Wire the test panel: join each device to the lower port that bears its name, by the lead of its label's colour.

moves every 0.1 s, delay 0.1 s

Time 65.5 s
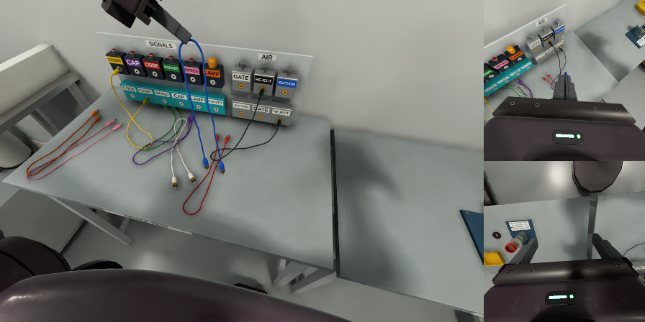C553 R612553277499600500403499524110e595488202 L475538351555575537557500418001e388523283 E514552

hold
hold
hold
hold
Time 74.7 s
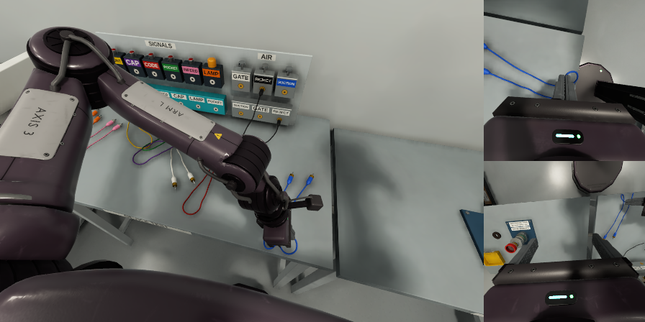C553 R612553277499600500403499523110e595488202 L533635288543590493484500401001e441540321 E514552

L497523493501500501522
L498512496
hold
hold
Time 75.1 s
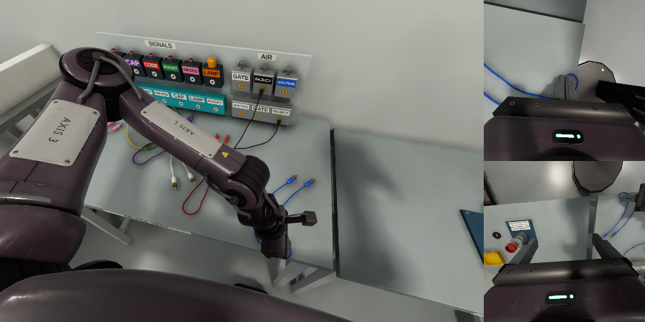C553 R612553276499600500403499524110e595488202 L532641286542591494484500401005e443545321 E514552

hold
hold
hold
hold
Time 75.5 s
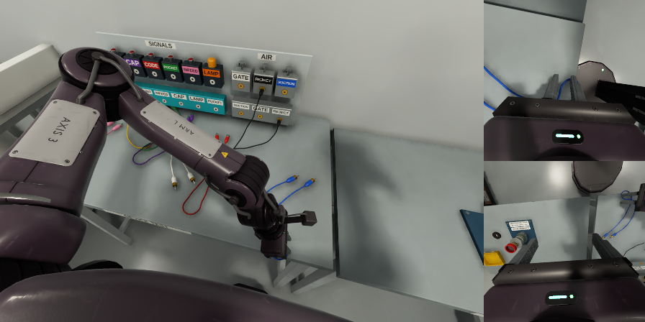C553 R612553277499600500403499524110e595488202 L532641286542591494484500401023e443544321 E514552

hold
hold
L500499500
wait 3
L494490502500499500500
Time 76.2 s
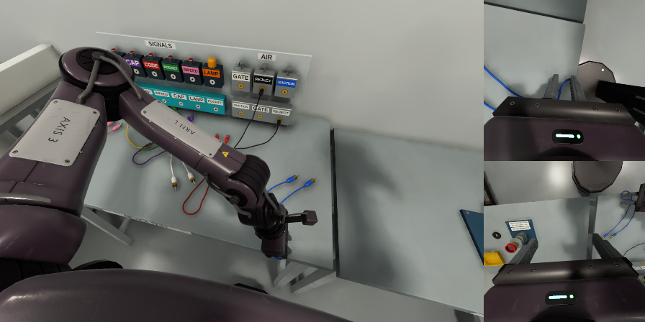C553 R612553277499600500403499524110e595488202 L532641286542591494484500401023e443544321 E514552

L491481507500498499500
L492479519500493497500
L495482530501488495500e474492495
L499489537501485494500e478496495
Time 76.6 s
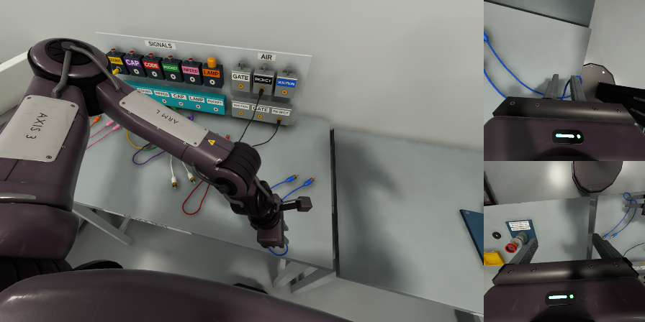C553 R612552277499600500403499524110e595488202 L529633295546589499495501400023e434540320 E514552

L503494540501484494500
L505496541501484493500
L505496540501484493500
L503497540501484494500
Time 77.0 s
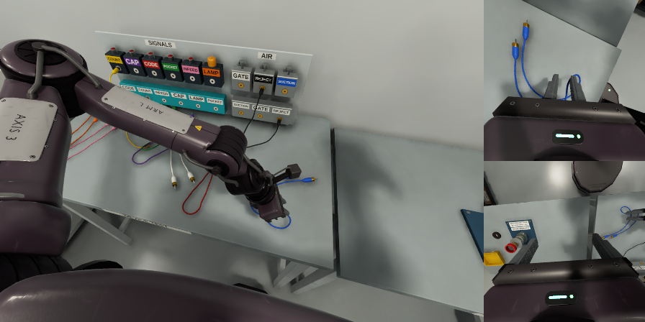C553 R612552277499600500403499524110e594487202 L531631310553584510517502401023e428540318 E514552

L503496539502485494500
L503496538502485494500
L503497535501486494500e498505500
L503498527501489495500e501504501
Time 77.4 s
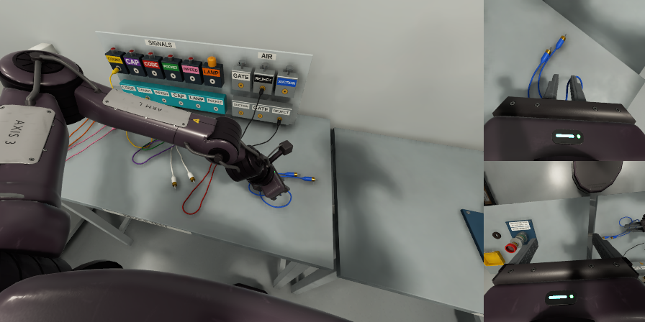C553 R612552276499600500403499523110e595488202 L533629330556578526541500409023e425545318 E514552

L502498518501492497500e503501501
L500498508501496498500e500502500
L499499502
hold
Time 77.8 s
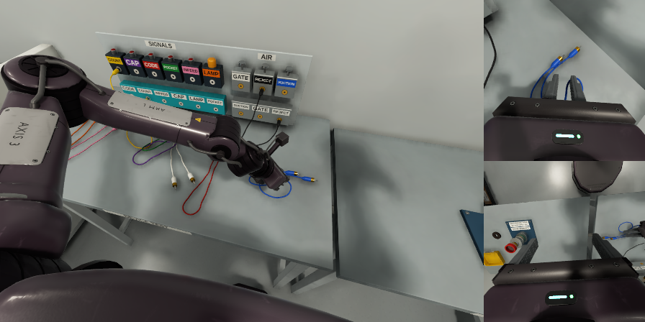C553 R612553276499600500403499523110e595488202 L534629335557576531548500412023e425546318 E514552

hold
hold
L493491497500501500500
L487483496500503500500
L483479501500508500500
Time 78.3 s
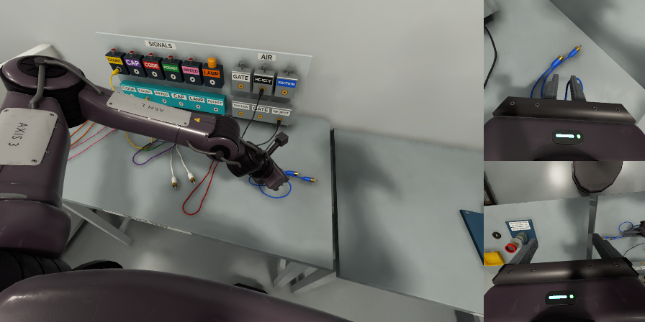C553 R612553276499600500403499523110e595488202 L532627334557576530547500412023e421544316 E514552

L483479506500513500500
L486483511500515500500
L489487514500516500500
L492490516500517500500
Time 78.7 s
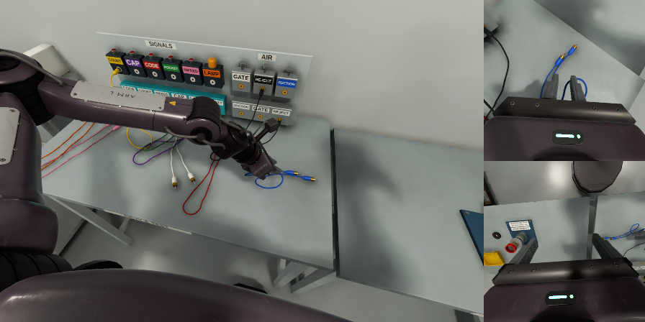C553 R612553276499600500403499524110e595488202 L526619338562576519529500404023e413540312 E514552

L493491516500516500500
L492491515500516500500
L492491514500516500500
L492492514500516500500
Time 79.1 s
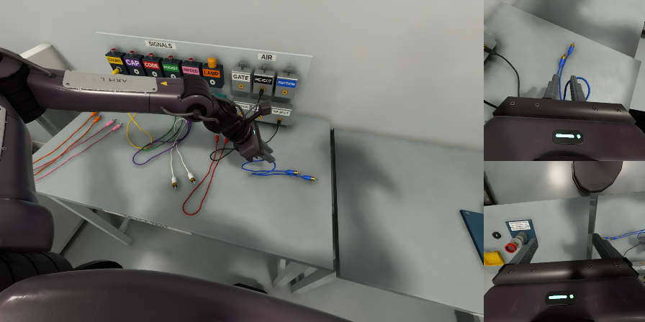C553 R612553276499600500403499524110e595488202 L522615345564576503504500400023e413538312 E514552

L493493513500514500500
L495494510500511500500
L496495507500508500500
hold
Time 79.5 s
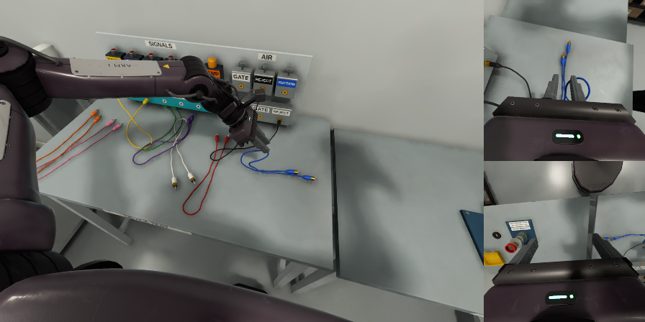C553 R612553276499600500403499524110e595488202 L520613351564576490484500401023e416536313 E514552

L499499500500501500500
hold
hold
hold
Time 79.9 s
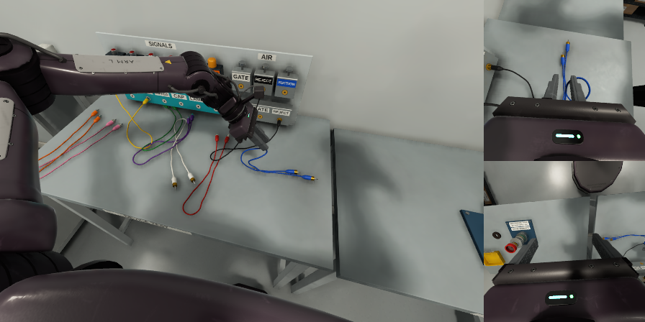C553 R612553276499600500403499524110e595488202 L520612351563576488482500402023e417536313 E514552

hold
L500489501e502492499
L500478503
L502467505
L506463504
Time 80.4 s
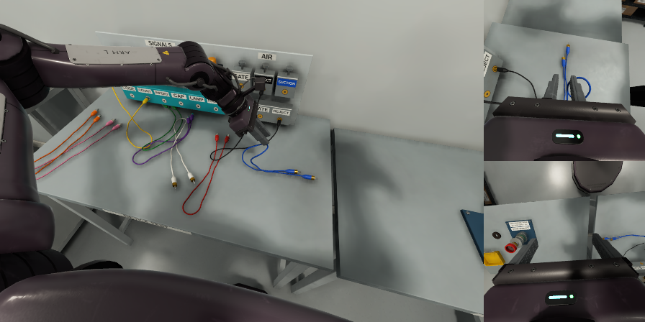C553 R612552276499600500403499524110e595488202 L520603353563576488482500402023e417531312 E514552

L517480497500501500500
L528505489
L531523486500501500500
L529532486500501500500
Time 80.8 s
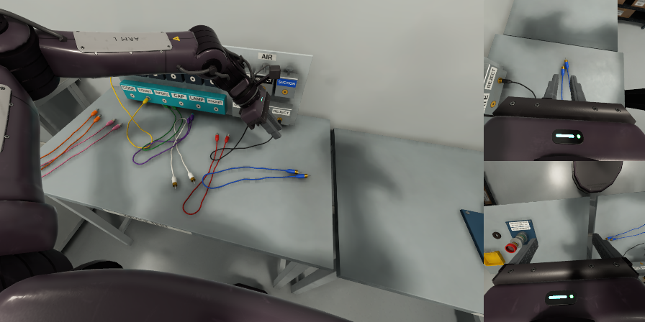C553 R612552276499600500403499524110e595488202 L531603350563577487481500402023e425531315 E514552

L526537487500501500500
L524538489
L522537491
L519535494
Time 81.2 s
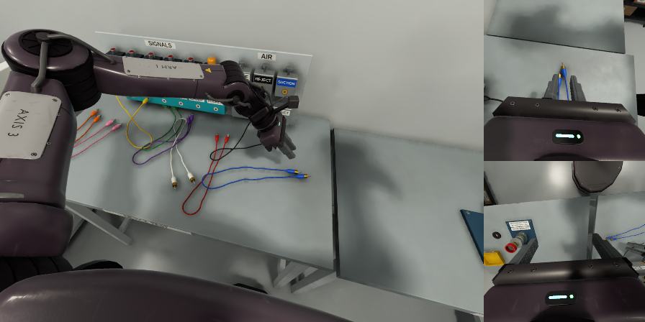C553 R612552276499600500403499524110e595488202 L541618346563577486479499402023e432538319 E514552

L514527496
L510518497
L504509498
hold
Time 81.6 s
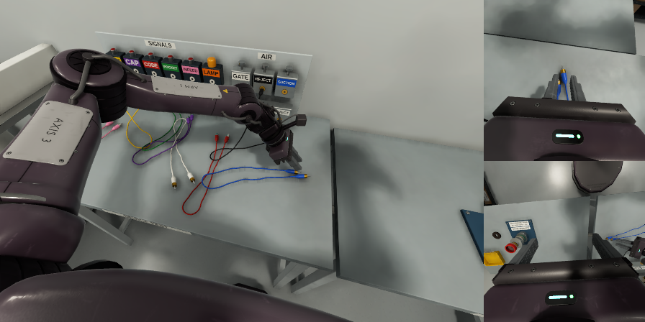C553 R612552276499600500403499524110e595488202 L548629344563577486480499402023e440545321 E514552

L498499499
hold
L498499500
L491499502500498500500
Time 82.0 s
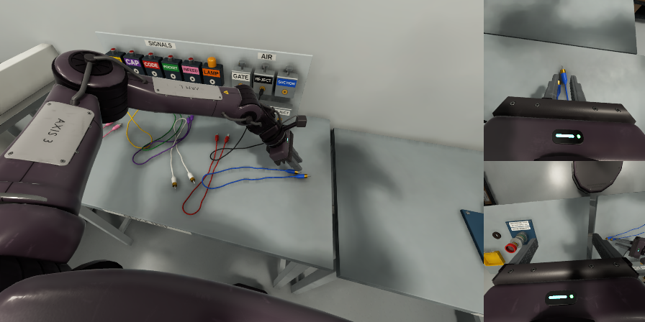C553 R612552276499600500403499524110e595488202 L547629344563577487480500402023e440545321 E514552

L483499505500496499500
L476499507501495499500
L473499508501494500500
L477499507500494500500
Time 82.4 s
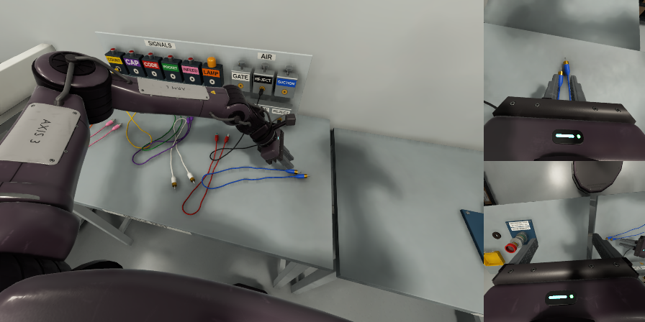C553 R612552276499600500403499524110e595488202 L538629348564576492487501401023e431545319 E514552

L483500505500496500500
L491500503500498500500
hold
hold
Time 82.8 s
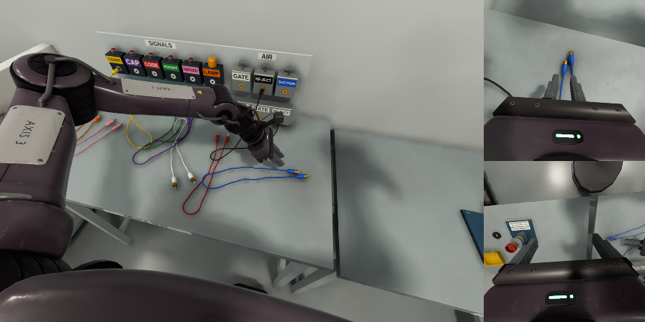C553 R612552276499600500403499524110e595488202 L534629349564576495491500400023e428545319 E514552

hold
hold
hold
L505506499500501500500
L512513499500503500500e519506505
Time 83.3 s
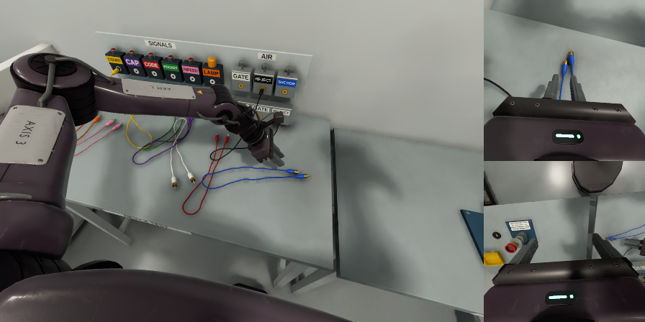C553 R612552276499600500403499524110e595488202 L535630349564576494491500400023e429546319 E514552

L516519499500505500500e525508506
L518521499500505500500
L516518499500503500500
L512513498
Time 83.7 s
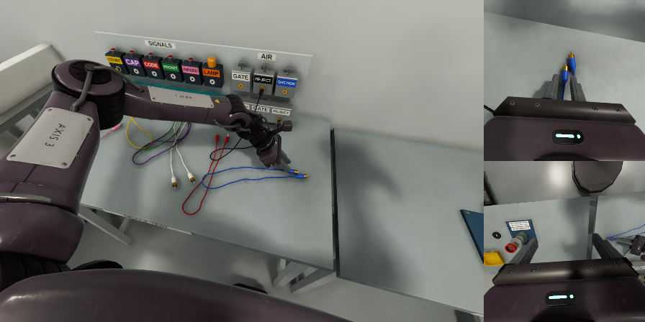C553 R612552276499600500403499523110e595488202 L543639349564577489484500401023e439550321 E514552

L508511498
L506509498500500500490
L503504497
L499501496
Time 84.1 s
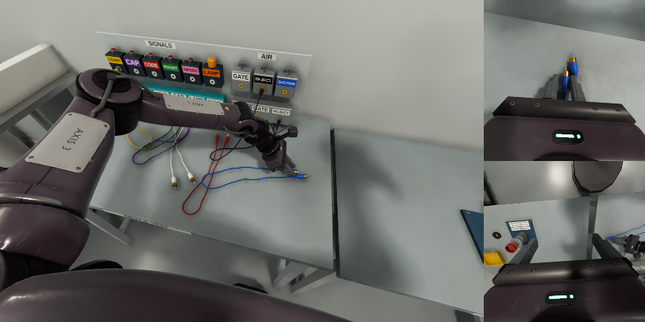C553 R612552276499600500403499524110e595488202 L546643349563577489484500401023e443553321 E514552

hold
hold
hold
L499499499500500500493
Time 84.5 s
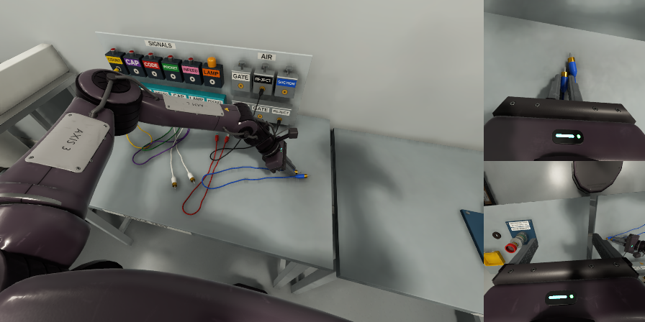C553 R612552276499600500403499524110e595488202 L546643348564576489484500401014e442553321 E514552

L499499499500500500493
L499499499500500500493
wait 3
L496488500500497500500
L492474500500492500500
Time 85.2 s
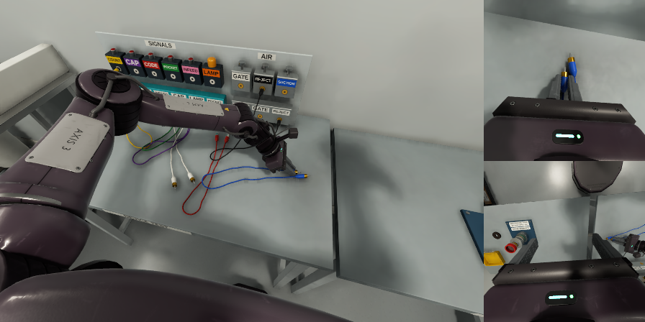C553 R612552276499600500403499524110e595488202 L545641348564577490486500401013e441552321 E514552

L487461501501487500500
L484453502500485500500
L483452504500483499500
L482456506500482500500
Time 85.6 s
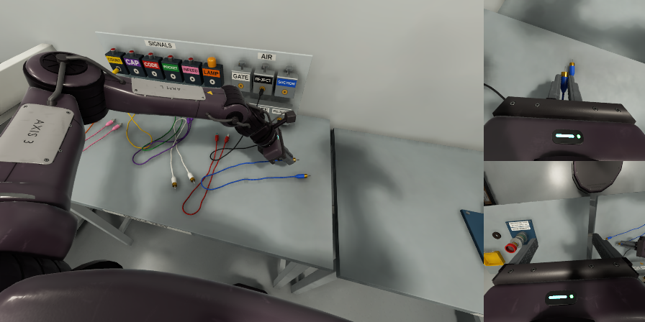C553 R612552276499600500403499524110e595488202 L539622350564576506509500400013e428543319 E514552

L481464510500482500500
L480472514500482500500
L479479516500482500500
L478484518500481500500e491492495
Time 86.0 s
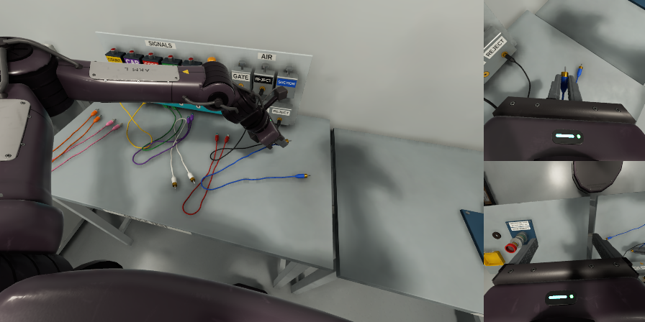C553 R612552276499600500403499524110e595488202 L531609355560576523536500407013e420538315 E514552

L478488520500481500500e493493496
L478490521500482500500e495496497
L478491521500482500500e495497497
L478491521500481500500e498496498
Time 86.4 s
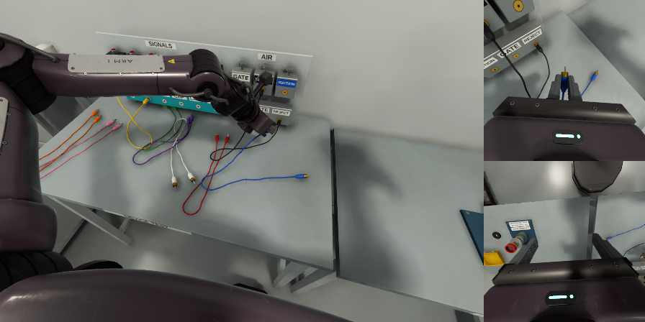C553 R612553276499600500403499523110e595488202 L522605364553576537558500419013e417536313 E514552

L478491521500481500500
L478491521500482500500
L477491521500482500500
L477491521500481501500
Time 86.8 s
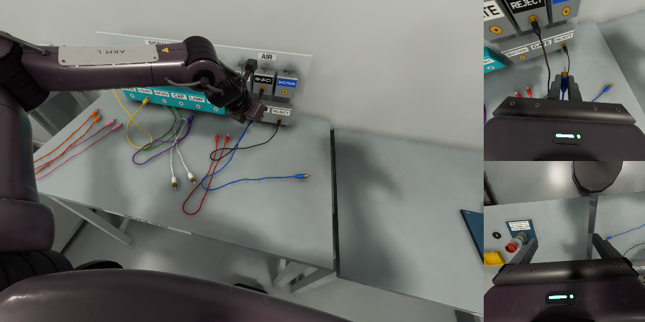C553 R612552276499600500403499524110e595488202 L513601374540576551579499438013e416534312 E514552

L478491521500481501500
L478491522500482500500
L478496528500482500500
L479503535500484500500
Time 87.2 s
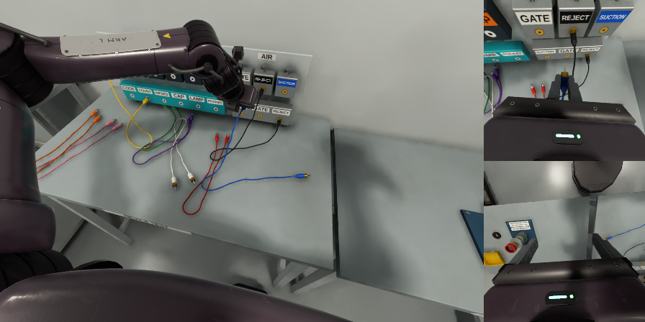C553 R612552276499600500403499524110e595488202 L502598386522577560594499467013e419532314 E514552

L485515539501489500500e519506509
L492527539501495500500
L496539529
L498547517
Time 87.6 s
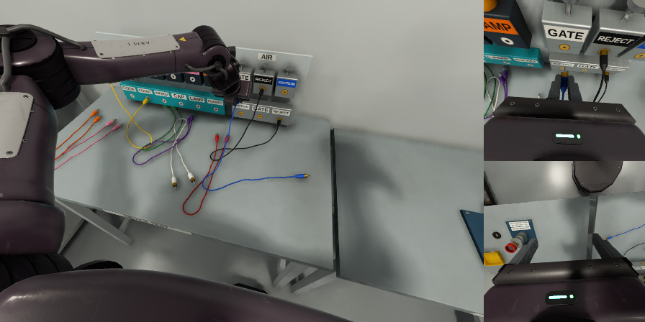C553 R612553276499600500403499523110e595488202 L497610402515577562597500477013e427538317 E514552

L499549506
L500546500
L500536500
L501523503
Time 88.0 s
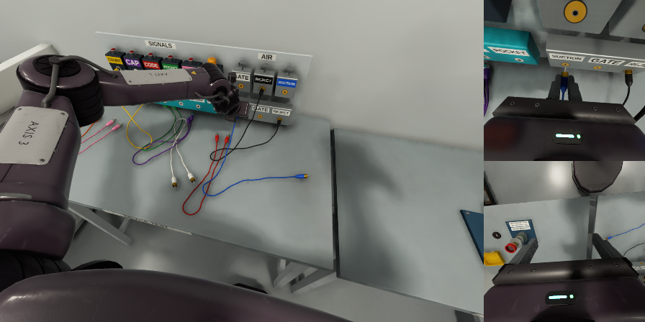C553 R612552276499600500403499524110e595488201 L497629404515577563597500477013e430548319 E514552

L501511502
L500503499
hold
hold
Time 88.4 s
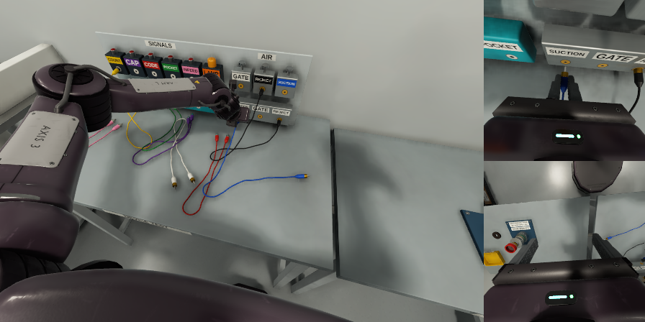C553 R612553276499600500403499524110e595488201 L498633405516576563597500476013e431549319 E514552

hold
hold
L500499503
L500499506
L501499505500499500500
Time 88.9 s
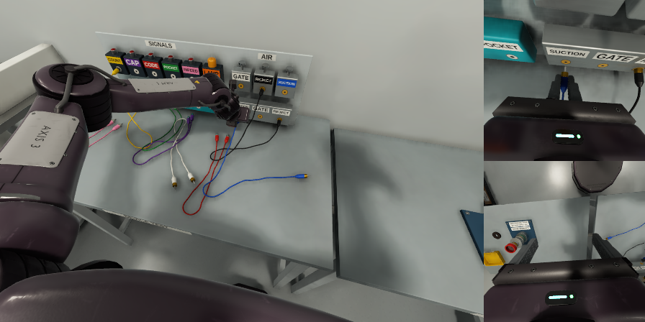C553 R612553276499600500403499524110e595488202 L498633406516576563597500476013e432550320 E514552

L501499504
L501499504
L500499504
hold
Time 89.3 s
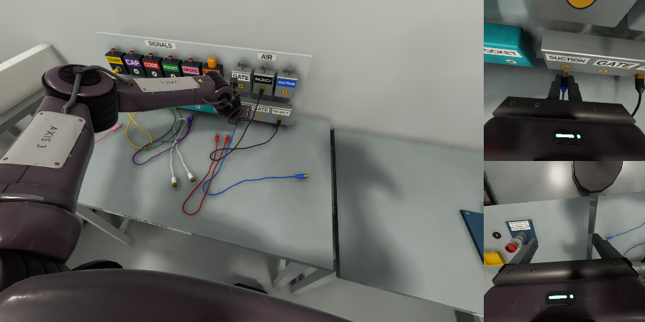C553 R612553276499600500403499524110e595488202 L498633409515577563597500477013e434550320 E514552

hold
hold
L500499503
L500499506
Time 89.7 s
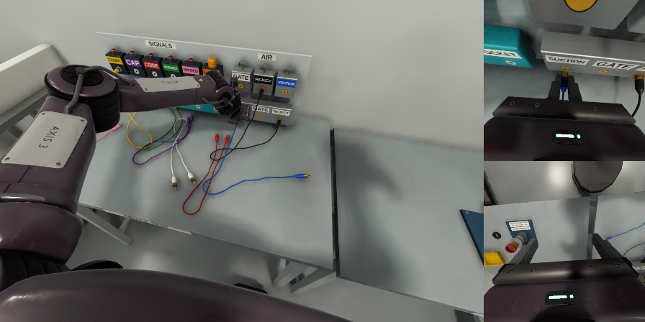C553 R612553276499600500403499523110e595488202 L499633409515577562597500477013e435550321 E514552

L501499509
L502499511
L502499515
L503499520
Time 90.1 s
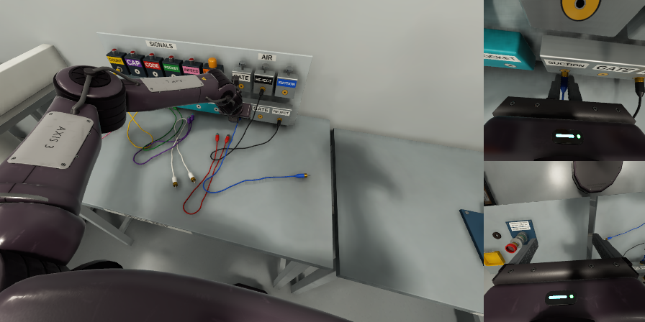C552 R612552277499600501403499524110e595488203 L499633412515578561597500477013e437551322 E514552

L503499518
L502499515
Re500500501 L499499506e497496500
L497499498e489493500
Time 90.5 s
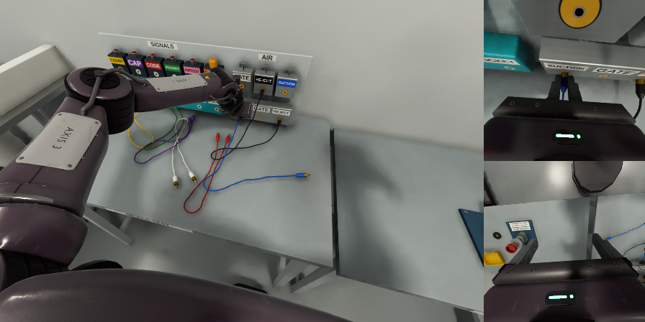C552 R612552277499600500403499524110e596488204 L500633413515578561597500476013e439551322 E514552

L498499496e492497500
L498498496e497501501
hold
hold
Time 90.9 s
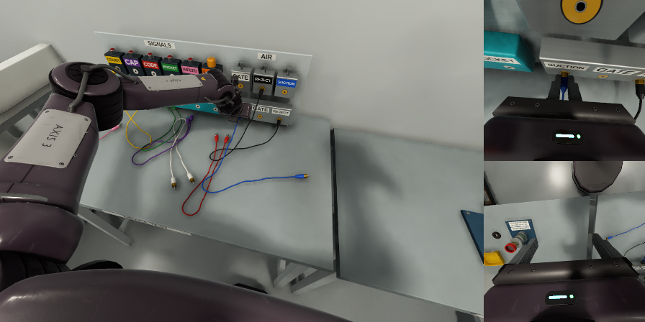C553 R612552276499600500403499524110e595488201 L499632410515577562597500477013e436549320 E514552

L499498497500500500510
hold
hold
hold
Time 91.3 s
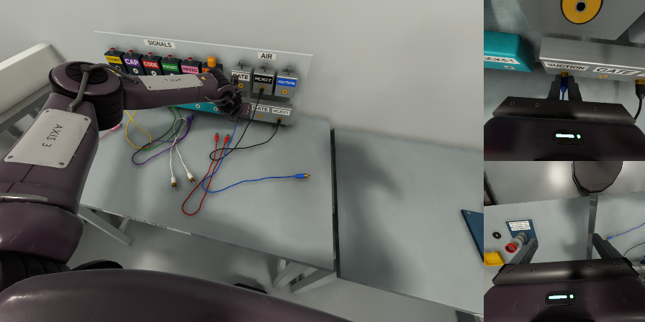C553 R612552276499600500403499524110e595488201 L499632411515577562597500477013e436549320 E514552

hold
hold
L498499498
L497491492
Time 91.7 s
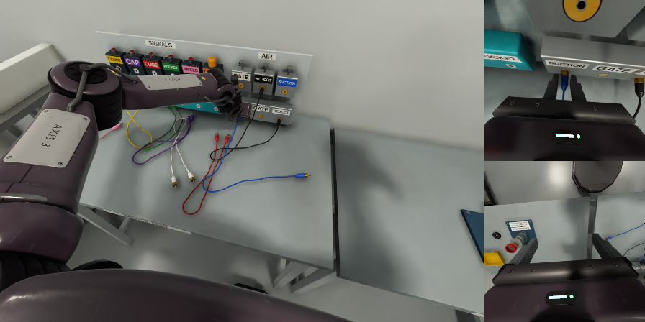C553 R612552276499600500403499524110e595488202 L499632410515577562597500477023e436549321 E514552

L495481483
L492473470
L490470460
L489469456
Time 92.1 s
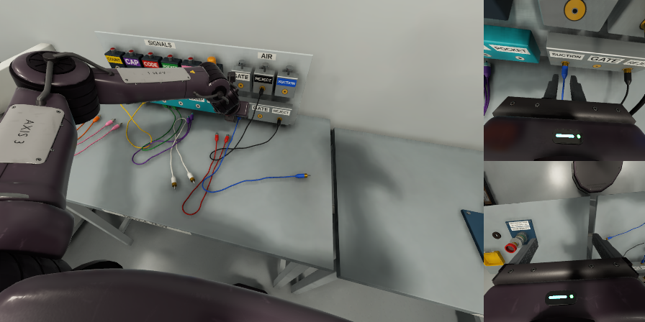C553 R612552276499600500403499524110e595488201 L496621398515577563597500477023e424542317 E514552

L489469455
L490470455500501500500
L493472456500503500500e478486487
L502480459499509501500e481490488
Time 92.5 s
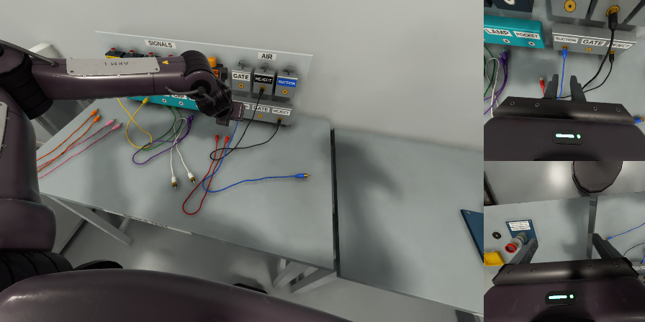C553 R612552276499600500403499524110e595488202 L492608379517576563597499475023e412536311 E514552

L512490463499516501500e486496491
L517499471499519500500e489500493
L519502479500519500500
L520505482500519500500
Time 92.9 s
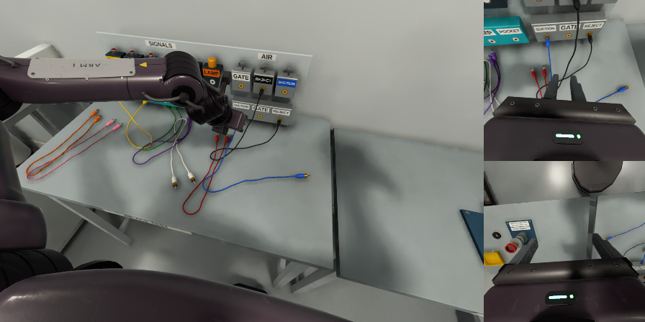C553 R612552277499600500403499523110e595488202 L499607366532577556587500450023e407536308 E514552

L520506483500519500500
L520505483500519499500
L520505483500519499500
L520505483500519500500
